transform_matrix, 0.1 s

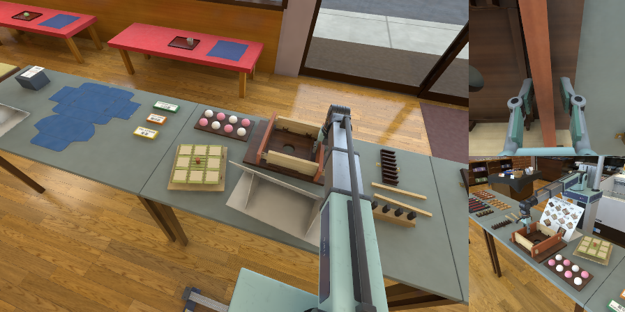R 785 36 59, 0 0 -100, -1 -100 0, 38. Base. Camera 25 195 886, 57 20 -79, 33 -94 0
matrix: 1.000 -0.008 0.004 0.785 -0.008 -1.000 0.003 0.036 0.004 -0.003 -1.000 0.059; gripper: 0.038
base: 0.000 0.000 0.000

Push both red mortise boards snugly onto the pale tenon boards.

matrix: 1.000 -0.008 0.003 0.785 -0.008 -1.000 0.003 0.036 0.003 -0.003 -1.000 0.059; gripper: 0.000
